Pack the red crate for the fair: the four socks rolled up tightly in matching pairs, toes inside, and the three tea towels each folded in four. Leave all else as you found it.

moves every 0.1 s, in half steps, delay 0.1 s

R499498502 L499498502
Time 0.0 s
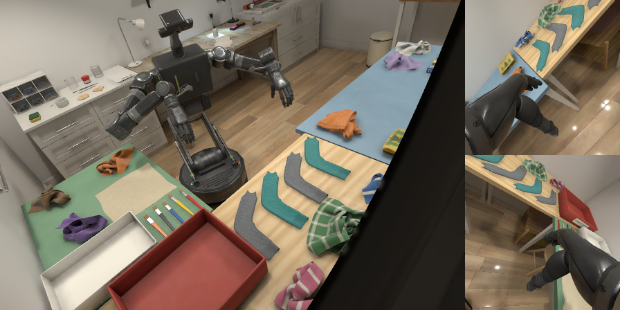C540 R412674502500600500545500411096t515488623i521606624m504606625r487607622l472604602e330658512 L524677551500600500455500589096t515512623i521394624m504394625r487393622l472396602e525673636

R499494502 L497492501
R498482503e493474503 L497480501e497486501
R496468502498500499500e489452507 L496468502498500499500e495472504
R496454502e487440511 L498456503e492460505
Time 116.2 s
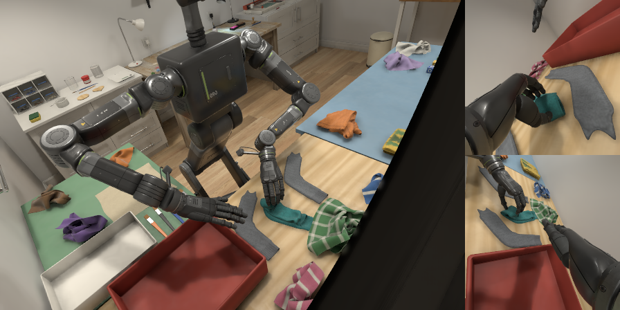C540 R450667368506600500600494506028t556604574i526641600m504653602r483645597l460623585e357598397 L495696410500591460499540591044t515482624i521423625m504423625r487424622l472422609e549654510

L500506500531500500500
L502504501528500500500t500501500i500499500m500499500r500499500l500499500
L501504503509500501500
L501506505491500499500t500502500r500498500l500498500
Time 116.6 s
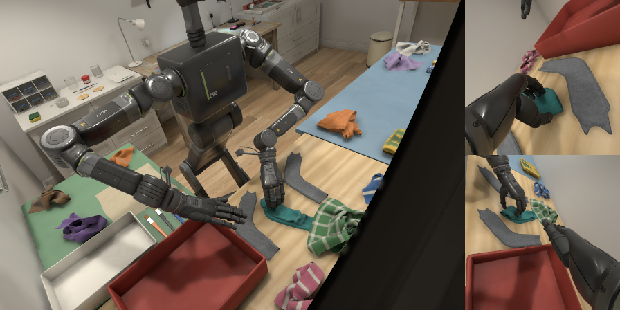C540 R450667367506600500600494506028t556604574i526641600m504653602r483645597l460623585e357598397 L495698410500598478498522598046t515483624i521423625m504422626r487422622l472420609e551648501

L500508507481500500500i500499500e495522527
L501506505479500499500e495522527
L500504504487500499500
hold
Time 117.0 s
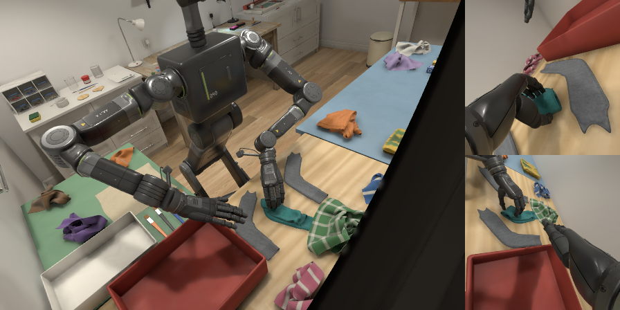C540 R450667368506600500600494506028t556604574i526641600m504653602r483645597l460623585e357599397 L495700411501594467499533594048t515485624i521422625m504422626r487421622l472419609e550651506

hold
hold
hold
hold
L502496501495500501500t500502500i500498500m500497500r500498500l500498500
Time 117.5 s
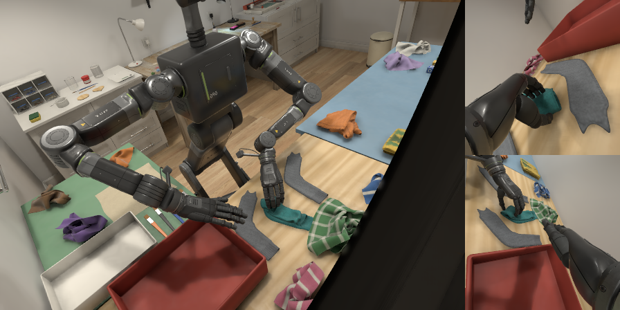C540 R450667367506600500600494506028t556604574i526641600m504653602r483645597l460623585e357598397 L495700410501594466499534594048t515485624i521422625m504422626r487421622l472419609e550652507

L500494500492500502500
L498494499490500501500t500504500i500496500m500495500r500496500l500496500
L498494496491500499500t500502500i500498500m500498500r500498500l500498500
L499498495500500500500t500505500i500495500m500496500r500495500l500496500
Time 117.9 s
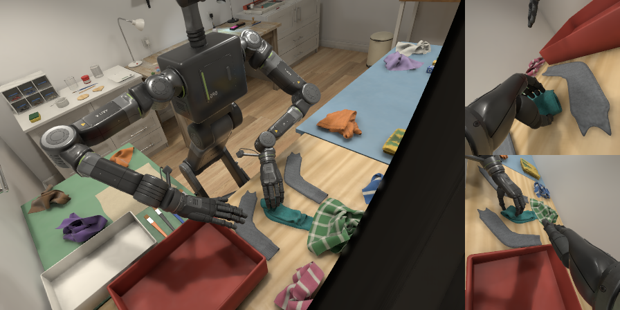C540 R450667368506600500600494506028t556604574i526641600m504653602r483645597l460623585e357598397 L495699410500592461498539592054t515488624i521419625m504418626r487418622l472415609e549653509

L500500493510500499500t500502500i500498500m500499500r500498500l500499500
L501500491514500499500t500506500i500494500m500495500r500494500l501498500
L501500491516500500500t500502500i500498500m500498500r500499500l500499500
L501500491516500500500t501506500i500494500m500494500r500494500l500495499
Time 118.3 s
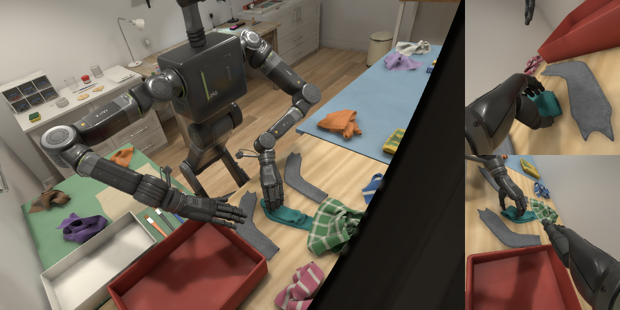C540 R450667367506600500600494506028t556604574i526641600m504653602r483645597l460623585e357598397 L495699408501594467498533594063t514492624i521414625m504414626r487413622l472413609e549652505

L500500493516500500500t501502500i500498500m500498500r500498500l500497499
L500502496518500501500t500504500i500497500m500497500r500497500l500496499
L500506496522500502500t500501500l500499500
L500508496525500501500t500501500l500499500
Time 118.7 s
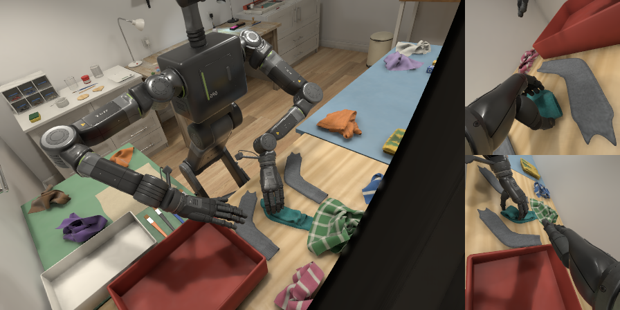C540 R450667367506600500600494506028t556604574i526641600m504653602r483645597l460623585e357599397 L495700407500598479498521598070t515496624i521411625m504411626r487410622l472408608e549648499

L500506496523500500500e496472460
L500504500514500499500
hold
hold
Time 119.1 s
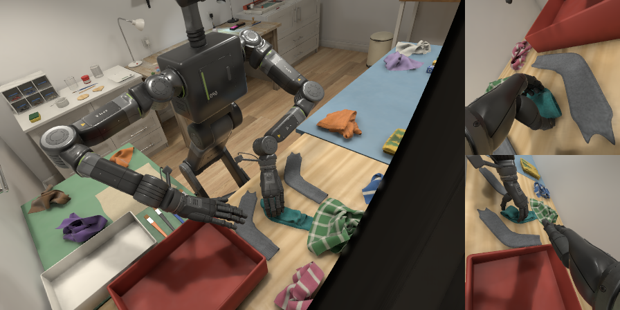C540 R450667367506600500600494506028t556604574i526641600m504653602r483645597l460623585e357598397 L494702407500600493498507600071t515496624i521410625m504410626r487410622l472408608e549643492

L502496501
Lt500498500i500502500m500502500r500502500l500502501
L501498503t500494500i500503500r500506500l500505501
L501500505t500498500i500502500r500501500l500502501
L502500508t500498500i500501500r500505500l500504500
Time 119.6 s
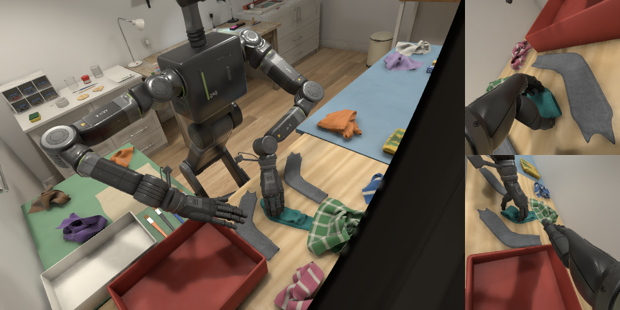C540 R450667367506600500600494506028t556604574i526641600m504653602r483645597l460623585e357598397 L494702407500600493498507600068t515494624i521412625m504411626r487412622l472411609e549643492

L502498508497500501500t500493500i500505500m500503500r500505500l500504500
Lt500487499i500508500m500505499
L501498505497500501500t501485499i500509500m500505499l500502500
L500498507t501487499i500508500m500506500r500504500l500504500
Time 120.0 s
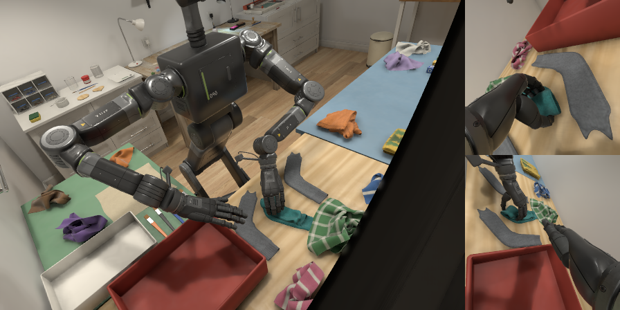C540 R450667367506600500600494506028t556604574i526641600m504653602r483645597l460623585e357598397 L495702408500600492498508600057t515487624i521417625m504414625r487418622l472416609e549644493

L500498507t501489499i500508500m500507500r500507500l500507500
L500498507498500499500t500492499i500507499m500508500r500508500l500508500
L500500507i500506499m500507499r500508500l500507500
L500500507497500501500t499499500m500505500r500507500l500506500
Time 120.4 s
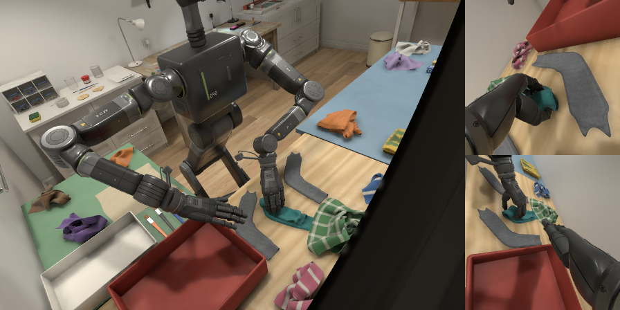C540 R450667367506600500600494506028t556604574i526641600m504653602r483645597l460623585e357598397 L495702409500600491498509600033t516473623i521426625m504422625r487424622l472423609e550644494

L501498505t499502500l500505500
L503498507t499504501i500500501r500501500l500501500
L503498507498500499500t499507502i500499501m500501501r500497500l500498500
L500500507
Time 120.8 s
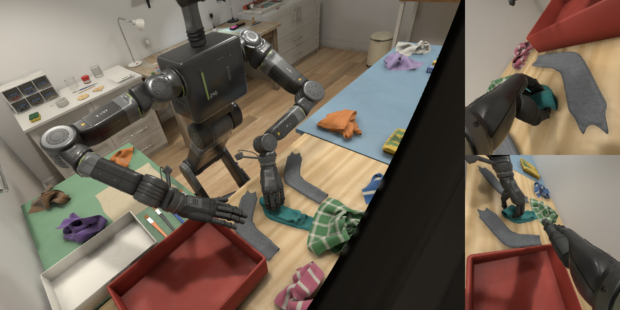C540 R450667367506600500600494506028t556604574i526641600m504653602r483645597l460623585e357598397 L495702410500599489498511599029t515473623i521429625m504427625r487431622l472429609e550645496

L500500507497500501500t500501501i500502500m500502500r500500499l500500499
L500498507t501496499r500506500l500505500
L500498507t501490498i500505499m500503499
L501498505498500499500t501485497i500507499m500504499r500505500l500505500
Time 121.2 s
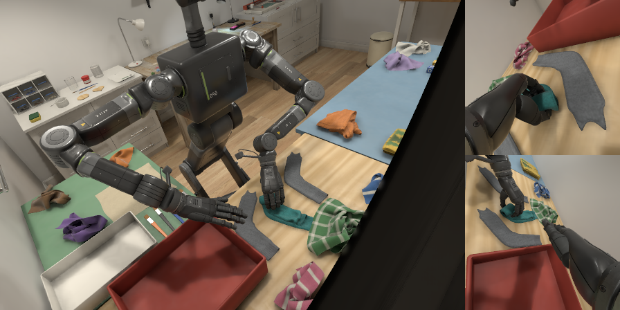C540 R450667367506600500600494506028t556604574i526641600m504653602r483645597l460623585e357598397 L495702411500599488498512599032t515476625i521430625m504429625r487430621l472428609e550646497

L503498507t501487497
L502500508497500501500t501491498i500505499m500503499r500502500l500502500
Lt500494498i500504499m500503499r500503500l500503500
Lt500496499i500504499m500503500
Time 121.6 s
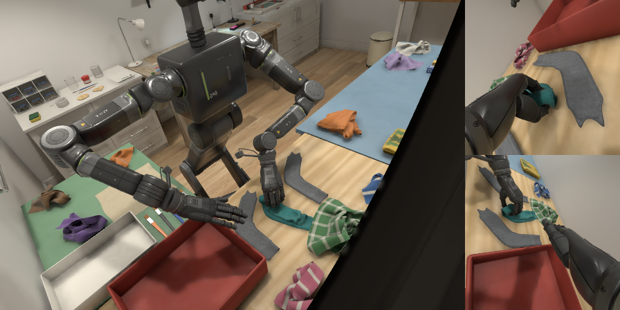C540 R450667367506600500600494506028t556604574i526641600m504653602r483645597l460623585e357598397 L495702412500599487498513599012t516462621i521437624m504432624r487435622l472433609e551646499

L501498503r500502500
Lm500502500r500502500l500502500
Lt500498500
Lr500502500
L500496500t500497499i500503500m500502500l500501500
L501496498503500499500t500496499i499504500l500501500
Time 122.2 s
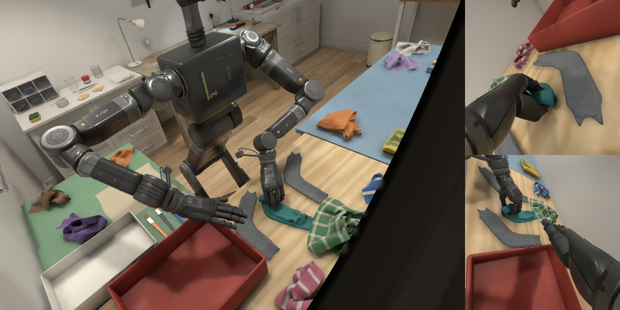C540 R450667367506600500600494506028t556604574i526641600m504653602r483645597l460623585e357598397 L495702413500599487498513599007t516460622i521439624m504436624r487439622l472437609e551646499

L501496498504500500500m500502500r500501500
L503496499506500501500t500495499i500505499m500502500r500502500l500502500
L503494495513496501500m500502500
L503494490523492500500r500502500l500502500
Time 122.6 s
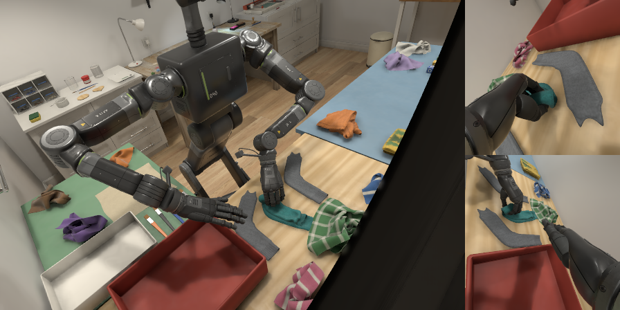C540 R450667367506600500600494506028t556604574i526641600m504653602r483645597l460623585e357598397 L495701412500600491498509600006t516460622i521440625m504438624r487441622l472439609e551645498

L502492489529490501500t500497499r500502500
L503492490528488503500t500499500i499502500l501502500e485472451
L502492492528488503500t500501501i499501500
L503492490527488502500t500502501
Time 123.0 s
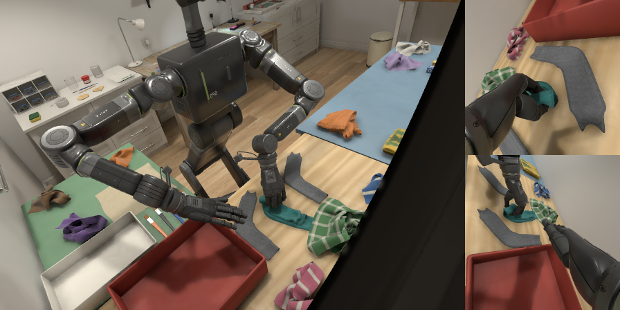C540 R450667367506600500600494506028t556604574i526641600m504653602r483645597l460623585e357598397 L495700410498599511490489599006t515461623i521441625m504438624r487443622l472441609e548641489

L503492490526486504500t500502501m500500501r500501500
L504492489526484507500i501500500
L506492490525482508500t500501500l500501500
L506494490524480507500r500501500
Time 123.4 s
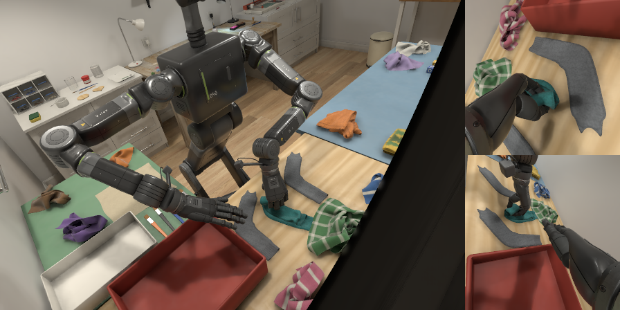C540 R450667367506600500600494506028t556604574i526641600m504653602r483645597l460623585e357598397 L496699409492595530480469593009t515464624i521441625m504438625r487443622l473441609e544637481

L506494490525480506500
L505494491525480506500
L505494491524480507500t500500501
L505496491524480507500
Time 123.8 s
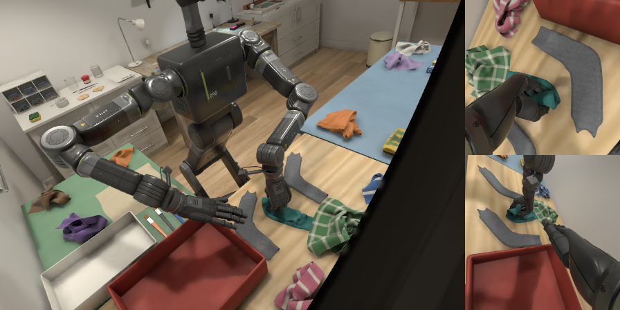C540 R450667367506600500600494506028t556604574i526641600m504653602r483645597l460623585e357598397 L497698407482587545469451582010t515464624i521440625m504438625r487444622l473442609e538636475

L507496492521480508500e477480472
L509496493517480510500m500501500r500501500l500501500e486476477
L511496493514480511500e485482482
L510496495514480511500
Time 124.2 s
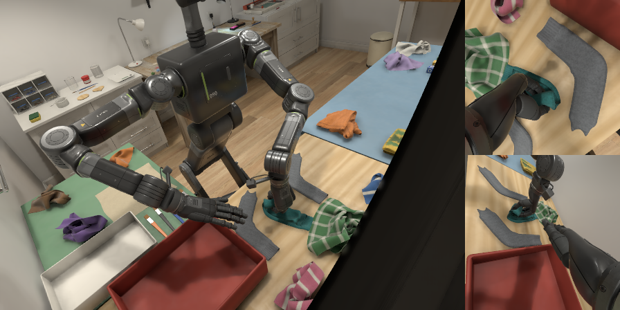C540 R450667367506600500600494506028t556604574i526641600m504653602r483645597l460623585e357598397 L498697405468578554462438568010t515465625i521440625m504439625r487445622l473443609e534632470

L509498493514478508500
L508498495515478509500
L508498495515480509500e476488481
L509498496514480508500e479482480
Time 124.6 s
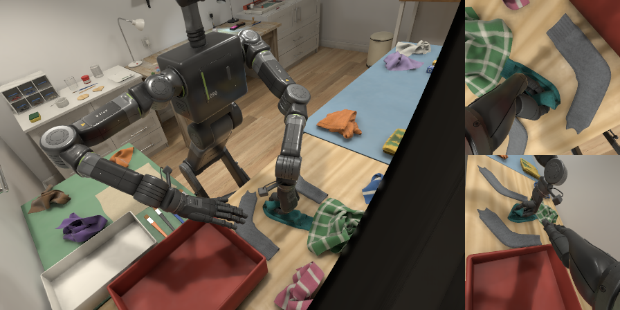C540 R450667367506600500600494506028t556604574i526641600m504653602r483645597l460623585e357598397 L499697404454569556457428554010t515465625i521440625m504439625r487445622l473443609e530631467

L505496499509488505500e485486486
hold
L501498503
hold
L503498502500498500500
L504500500500490500500
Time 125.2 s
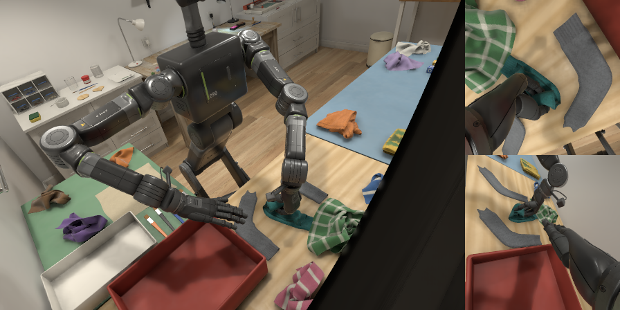C540 R450667367506600500600494506028t556604574i526641600m504653602r483645597l460623585e357598397 L499696403448564556456423547010t515465625i521440625m504439625r487445622l473443609e527629464

L510502499500484500500
L510502499499480502500
L510500499499480502500
L510500499500480500500
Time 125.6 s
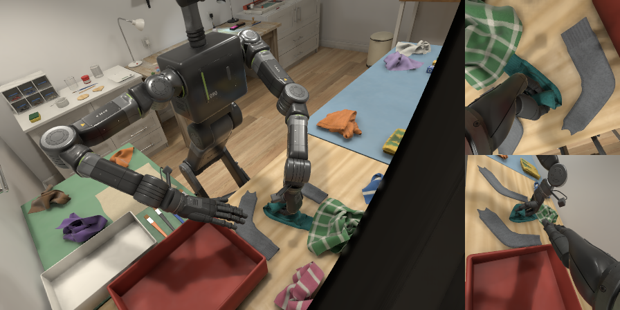C540 R450667367506600500600494506028t556604574i526641600m504653602r483645597l460623585e357598397 L501697402442564551452423542010t515465625i521440625m504439625r487445622l473443609e528629465

L510500499500482500500
L508498498500488500500t500501500r500498500l500498500
L507496500t500502500i500499501r500495500l500495500
L505496499501498503500t500505500i500497501m500498500r500492500l500493500
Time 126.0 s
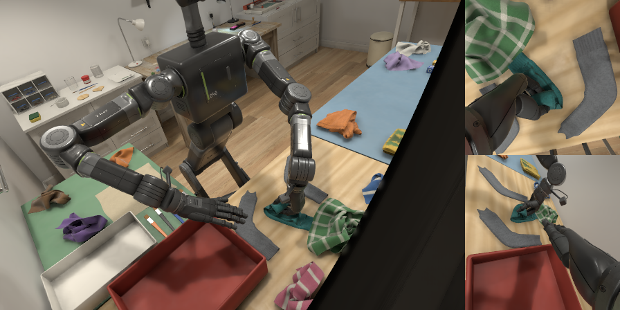C540 R450667367506600500600494506028t556604574i526641600m504653602r483645597l460623585e357598397 L503697401436564543447423536010t515465625i521440625m504439625r487445622l473443609e530630467

L504496500502500504500t500503500i500498500m500499500r500494500l500494500
L503494499t500503500i499497500m500497500r500495500l500495500
L504494498
L508496498497500498500
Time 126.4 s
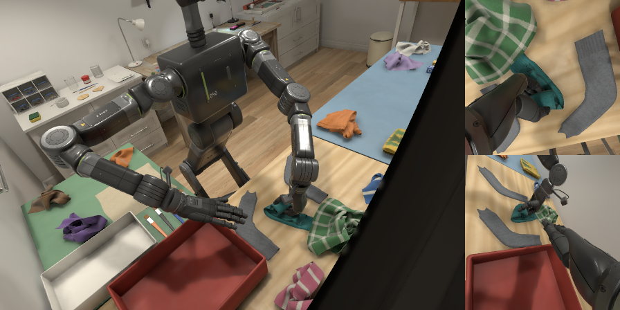C540 R450667367506600500600494506028t556604574i526641600m504653602r483645597l460623585e357598397 L503697400435562544448422535016t515469625i521438625m504438625r487437622l473436609e529629466

L511496497494500494500t500501500i500499500l500499500
L512496496493500491500
L510496495495500490500
L509496496495500490500
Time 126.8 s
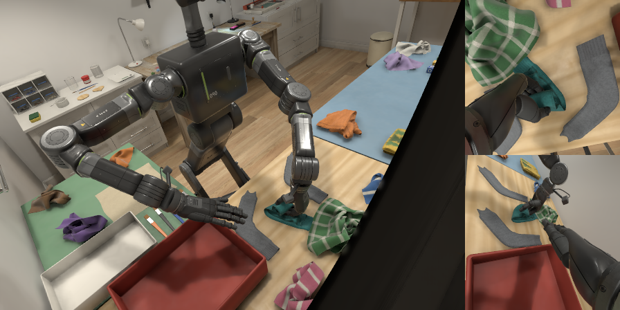C540 R450667367506600500600494506028t556604574i526641600m504653602r483645597l460623585e357598397 L506696399438566542445425537019t515470625i521436626m504436625r487436622l473434609e530629466

L509496496493500491500
L507498500496500495500
L503498502
hold
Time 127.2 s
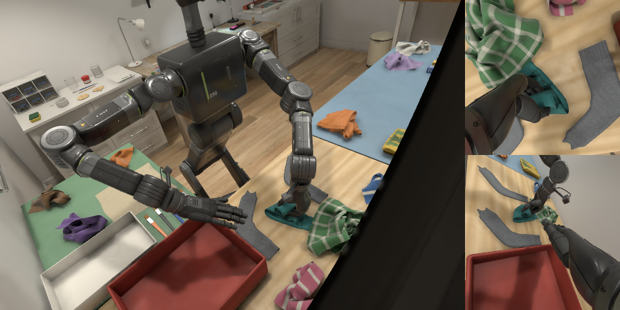C540 R450667367506600500600494506028t556604574i526641600m504653602r483645597l460623585e357598397 L507696398442571539441430540019t515470625i521436626m504436625r487436622l473434609e531628466

hold
L495498504498500499500
L490498508498500496500i500501500
L488498512498500496500
L488498512498500496500m500501500
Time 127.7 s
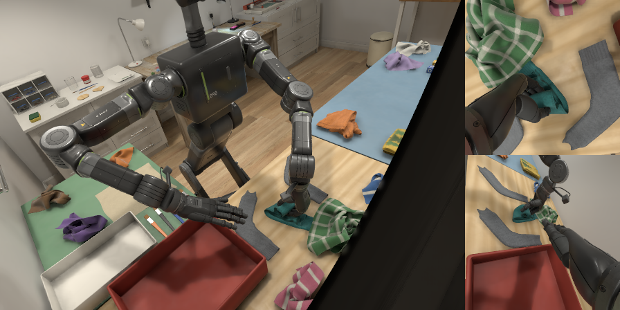C540 R450667367506600500600494506028t556604574i526641600m504653602r483645597l460623585e357598397 L507696398443572539440431540019t515470625i521436626m504436625r487436622l473434609e532629467

L489498510
L492498509496500495500m501500500
L493498508489500487500e517494506
L494498506484500476500i500499500m500499500
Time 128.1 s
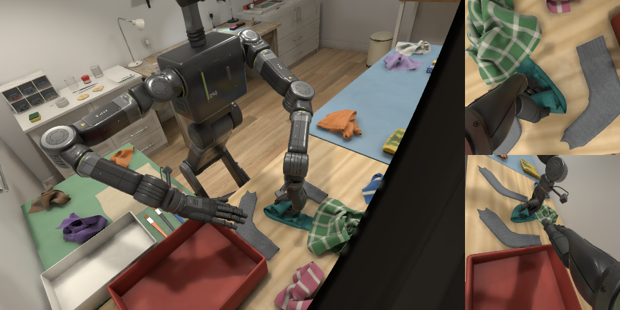C540 R450667367506600500600494506028t556604574i526641600m504653602r483645597l460623585e357598397 L504697400445575537438433542018t515470625i521437626m504437625r487436622l473434609e534630469

L497498505480500472500
L494500506480500472500t500501500r500499500l500499500
L496500507480500472500
L497500505481500470500i500499500m500499500e499506502
